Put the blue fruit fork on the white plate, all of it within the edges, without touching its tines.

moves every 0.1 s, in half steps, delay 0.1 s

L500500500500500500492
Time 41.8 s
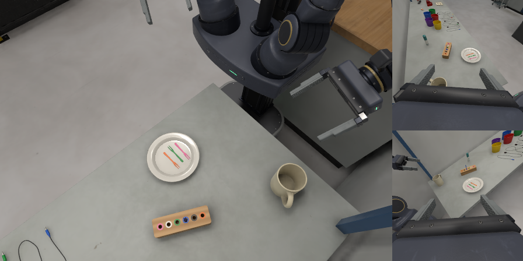C564 R479626403523546414404525487110e502565514 L557627322420553472469503595110e591556404

L494502499500498500500
L482506495501494498484
L462514491504488497500
L438522486505482498486
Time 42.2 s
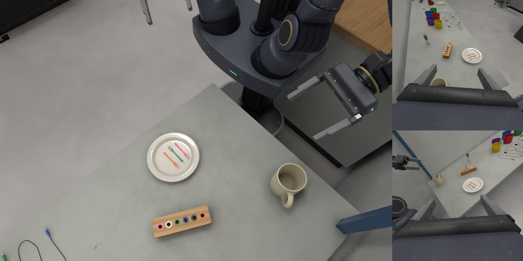C564 R479626403523546414404525487110e502565514 L555628321421554470466503594094e591556404

L419528478505476498500
L410534474508472497492
L407538472509468496500
L405540471509466496492
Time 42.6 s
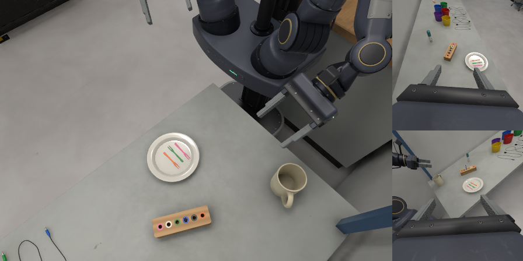C564 R479626403523546414404525487110e502565514 L536635316429557459449498586078e593557403

L427530480506474497500
L456516489505484498500
L479506493503490499500
L485506494501492498500
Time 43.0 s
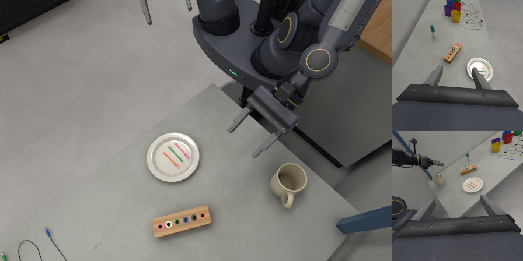C564 R479626403523546414404525487110e502565514 L523641312438561451436496577070e595557392

L484506496501492498500
L482506495503494499500
L482508495503494499500
L485508494503492499500
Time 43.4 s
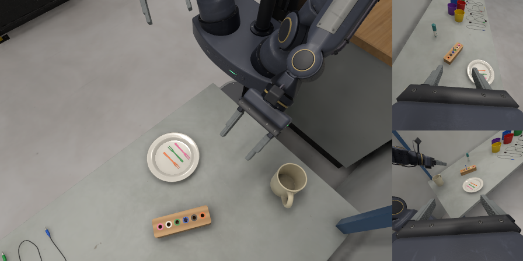C564 R479626403523546414404525487110e502565514 L519643311441563449432495573070e594557387

L485504494500492500500e489500483
L482504495501494498500e482498486
L482506495503494499492e481500484
L483508493503492499500e489504478
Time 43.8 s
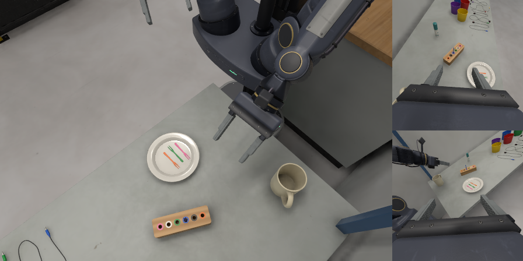C564 R479626403523546414404525487110e502565514 L515644309445564446428495569070e592557383

L483506493502492501500e505510469
L485500494501492503500e537522447
L484502496502492501500e554536422
L484508496504494497500e545542418
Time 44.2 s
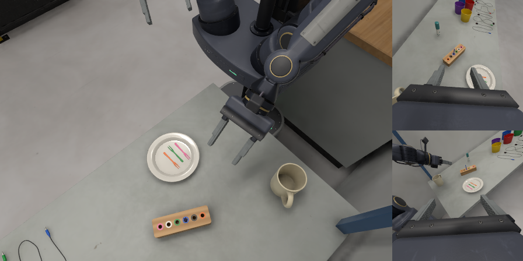C564 R479626403523546414404525487110e502565514 L512645307448564444423494564062e594560375

L482512495504494497500
L484510496501492498500
L484508496501492498500e506534445
L478508491503488499492e499544432
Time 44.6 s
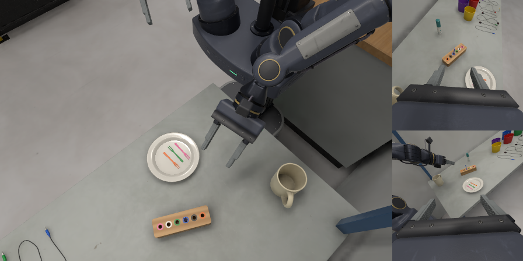C564 R479626403523546414404525487110e502565514 L508648306452566442420494560062e601568359

L460520481507478499500e470562401
L443530475509468496484e431568390
L441534474510466494500e410562408
L447532477510464494476e405556431
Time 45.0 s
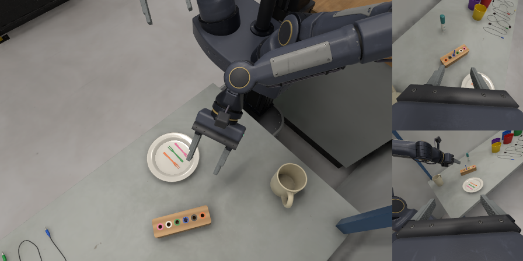C564 R479626403523546414404524487110e502565514 L500652302462570439412493547062e594581340

L457530475509462496500
R503498504 L463528476509464496492
L467526476509464496500
L474526475509464496500
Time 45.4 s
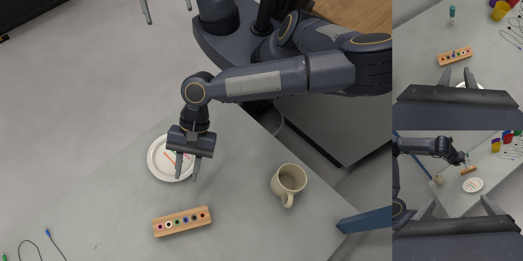C564 R479626403523546414404525487110e503565514 L489660296485576437402494517030e575592328

L481526476509464496500
L486524475509464496500
L491520477509466496500
L499516481509472496500
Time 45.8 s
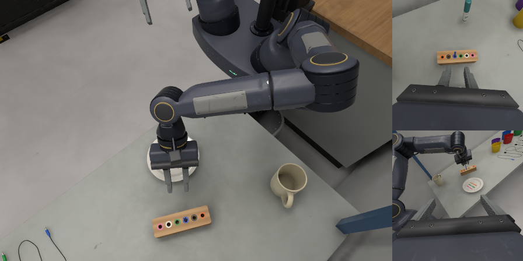C564 R479626403523546414404525487110e503565514 L484666290505581442401498489030e559599325

L502512488505480498500
L503506495503488499500
hold
hold
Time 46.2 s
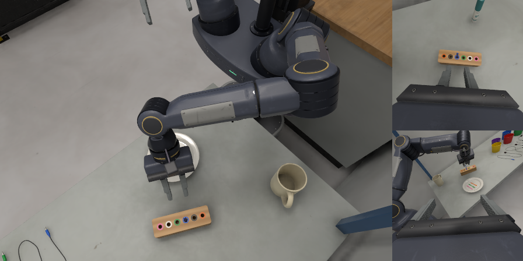C564 R479626403523546414404525487110e503565514 L484669288514583446403500476030e553604324

L500498500
hold
L503502499
L505510494
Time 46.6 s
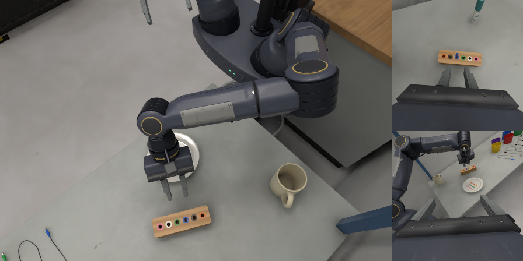C564 R479626403523546414404525487110e503565514 L484669288514583446403500476030e553604324

L508520484
L510532472
L514540464500500500495
L515540463
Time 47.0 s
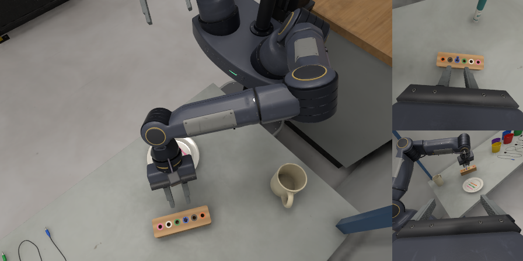C564 R479626403523546414404525487110e503565514 L486674283514583446403500476030e553606323

L513532466500500500490
L508520475e505522491
L505508487
L503502495
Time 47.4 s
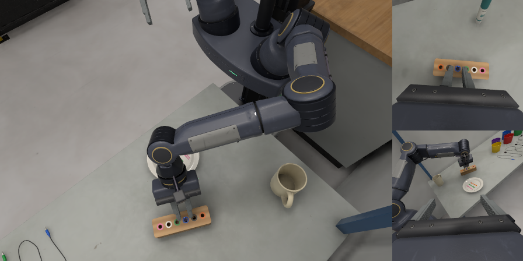C564 R479626403523546414404525487110e503565514 L488681276514583447403501476020e554611321

hold
hold
L501498503499500502480
hold
L502498501500500500500
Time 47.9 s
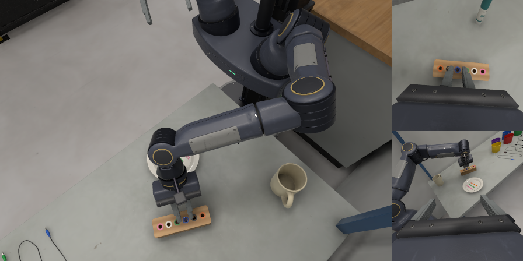C564 R479626403523546414404525487110e503565514 L488681276514583446403500476020e555612320

hold
hold
hold
hold
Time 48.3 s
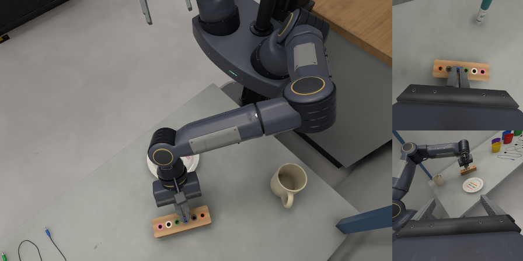C564 R479626403523546414404525487110e503565514 L488681276514583446403500476005e555612320

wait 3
L503498504
hold
hold
L502486501
L502472501
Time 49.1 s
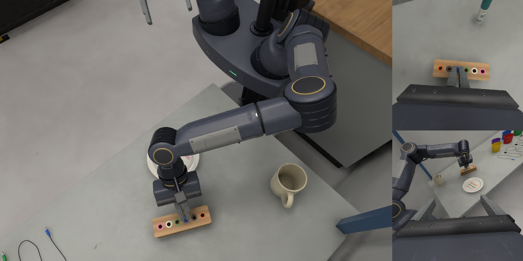C564 R479626403523546414404525487110e503565514 L488681276513583446403500476005e555611320

L501448503
L500432504502504496500
L492438523506524480500
L485456542510548463500
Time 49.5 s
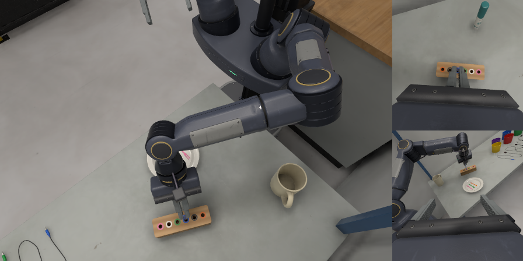C564 R479626403523546414404525487110e503565514 L488671276514584447403501477005e556607322

L480476551515564449500
L479488554519572442500
L478498559523574442500
L477504562525574443500e456512511
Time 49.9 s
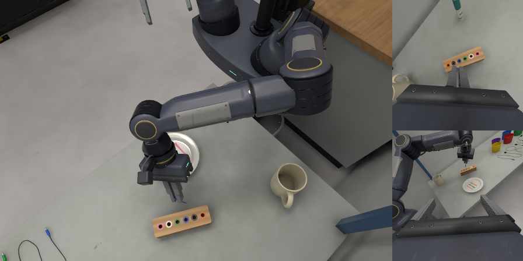C564 R479626403523546414404525487110e503565514 L484665286520583448409536523005e549603326

L475508566527574444500
L471512568530576443500
L472516567531574444500
L471520564533574445500
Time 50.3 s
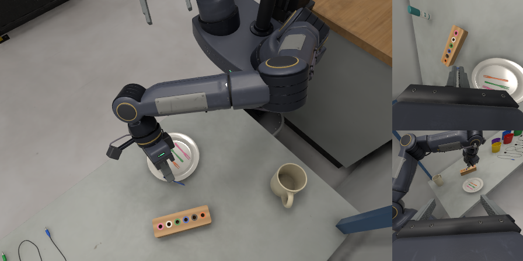C564 R479626403523546414404525487110e503565514 L479666298527583452450555567005e539605329

L474524559533574445500e441514530
L475530557536574444500e441516535
L477532549537570447500e442514538
L480538544537566450500e446522535
